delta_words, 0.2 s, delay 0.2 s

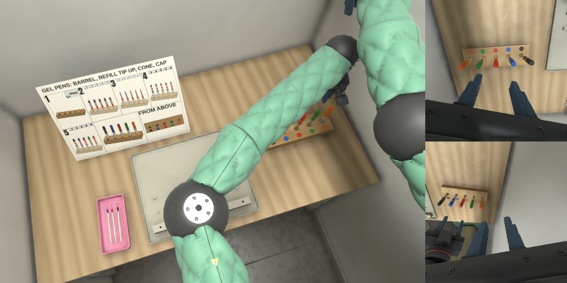R 383 655 656, 19 95 -24, 78 0 63, 30. L 301 815 462, 0 100 0, -100 0 0, 50. Base. Camera 1068, 0 93 37, 100 0 0

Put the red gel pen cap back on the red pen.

done
